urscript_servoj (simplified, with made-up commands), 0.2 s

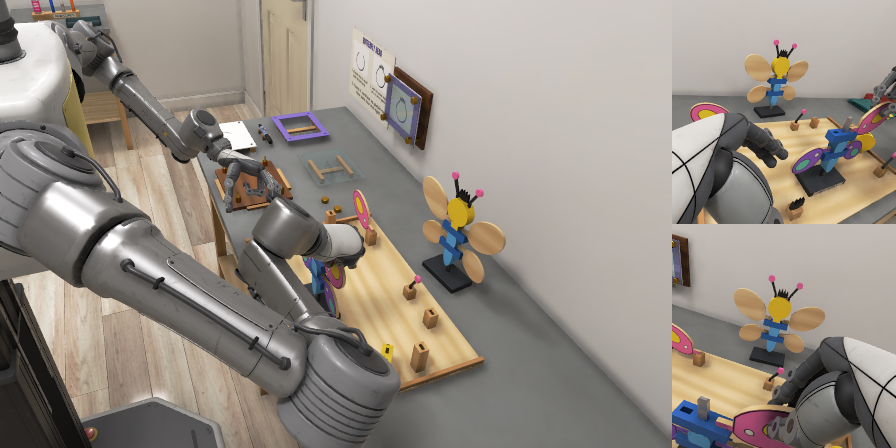R joints 51 56 -87 135 5 -71 117, 518 -87 221, 10 35 -93, 99 -7 9, 4, tips 17 40 135, 27 59 136, 6 60 135, -11 47 60. L joints 12 77 -60 118 -27 4 137, 427 209 179, -15 -73 -66, -98 20 0, 88, tips 10 1 134, 25 -104 136, 7 -104 135, -11 -43 72. Torso joints 804. Base. Camera 192 -793 901, 33 72 -60, 92 -38 4
right: servoj([0.8942, 0.9737, -1.5122, 2.3516, 0.0898, -1.2306, 2.0387])
right: rq_move(246)
right: set_thumb([0.017, 0.040, 0.135])
right: set_index([0.027, 0.059, 0.136])
right: set_middle([0.006, 0.060, 0.135])
right: set_ring([-0.011, 0.047, 0.060])
left: servoj([0.2039, 1.3370, -1.0441, 2.0561, -0.4757, 0.0665, 2.3923])
left: rq_move(38)
left: set_thumb([0.010, 0.001, 0.134])
left: set_index([0.025, -0.104, 0.136])
left: set_middle([0.007, -0.104, 0.135])
left: set_ring([-0.011, -0.043, 0.072])
set_torso([0.804])
set_base([0.000, 0.000, 0.0000])

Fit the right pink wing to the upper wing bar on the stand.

right: servoj([0.8946, 0.9716, -1.5124, 2.3492, 0.0901, -1.2302, 2.0383])
right: rq_move(245)
right: set_thumb([0.017, 0.040, 0.134])
right: set_index([0.026, 0.060, 0.136])
left: servoj([0.4024, 1.3400, -1.1941, 1.9932, -0.4442, 0.0149, 2.4332])
left: rq_move(78)
left: set_thumb([0.012, -0.008, 0.134])
left: set_index([0.025, -0.095, 0.135])
left: set_middle([0.007, -0.094, 0.135])
left: set_ring([-0.011, -0.043, 0.071])
set_base([0.000, 0.000, -0.0003])
